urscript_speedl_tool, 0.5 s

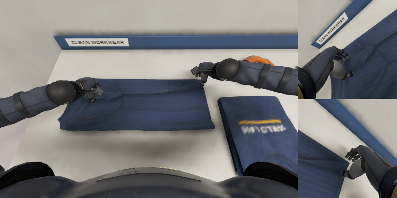R 250 541 419, 0 100 2, 0 -2 100, 44, tips 15 17 124, 21 77 125, 4 77 126, -12 77 122, -28 79 110. L -243 535 328, 0 100 3, 0 3 -100, 44, tips 15 -17 125, 21 -76 125, 4 -76 126, -12 -77 121, -28 -79 110. Base. Head 0 60. Camera 1386, 0 87 50, 100 0 0

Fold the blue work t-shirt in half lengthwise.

speedl(in_tool([0.006, 0.025, -0.026, 0.44, 0.00, 0.00]), a=5) # right
rq_move(101) # right
set_thumb([0.002, -0.015, 0.000]) # right
set_index([0.000, 0.014, 0.000]) # right
set_middle([0.000, 0.014, 0.000]) # right
set_ring([0.000, 0.015, 0.000]) # right
set_little([0.000, 0.014, 0.000]) # right
speedl(in_tool([0.008, -0.037, -0.024, -0.46, 0.00, 0.00]), a=5) # left
rq_move(102) # left
set_thumb([0.000, 0.018, 0.000]) # left
set_index([0.000, -0.018, 0.000]) # left
set_middle([0.000, -0.019, 0.000]) # left
set_ring([0.000, -0.018, 0.000]) # left
set_little([0.000, -0.018, 0.000]) # left
set_base([0.000, 0.000, 0.000])
set_head([0.00, 0.00])
